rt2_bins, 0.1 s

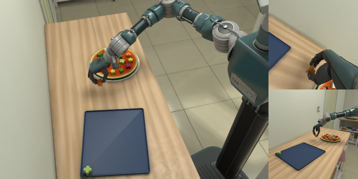R 517 -453 93, 0 1 -100, 91 -41 0, 21, tips 15 29 124, 23 64 125, 6 65 125, -10 42 56, -22 42 51. Base. Camera 803 465 1067, -31 -60 -74, -89 46 0

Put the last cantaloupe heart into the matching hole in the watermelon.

0 122 110 128 128 129 123 239 128 128 128 128 128 128 128 128 128 128 128 128 128 128 128 128 128 128
